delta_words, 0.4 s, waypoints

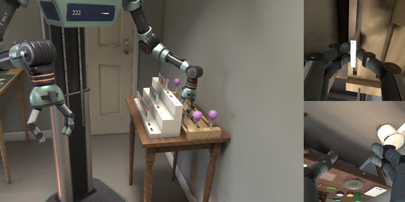R -262 365 616, 15 98 -14, 68 0 74, 56, tips 0 -37 145, 12 36 146, -12 36 146. L 213 547 1230, -14 99 -3, 96 14 23, 7, tips 0 12 146, 12 -13 147, -12 -12 148. Base. Camera 630, 2 37 93, 100 -6 0

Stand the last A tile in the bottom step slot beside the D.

R right 0 open 1t500500500i500500500m500500500 L up 16 away 1 ccw 1 close 7t500488494i500508496m500509496 B500500500
